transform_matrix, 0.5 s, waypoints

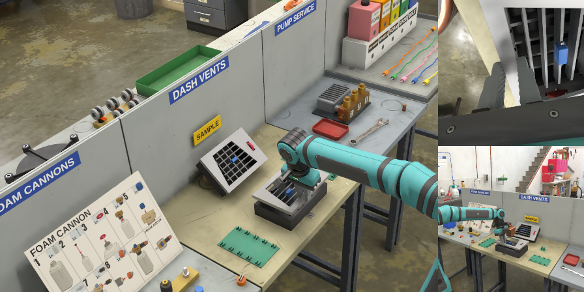R 502 -28 88, 5 -21 -98, 97 24 0, 16. Camera -452 914 1234, 68 -46 -58, -60 -79 -8
matrix: -0.231 0.972 0.054 0.502 0.950 0.237 -0.206 -0.028 -0.213 0.004 -0.977 0.088; gripper: 0.016

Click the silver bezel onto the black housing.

matrix: -0.231 0.971 0.053 0.501 0.949 0.237 -0.205 -0.026 -0.212 0.003 -0.977 0.081; gripper: 0.000
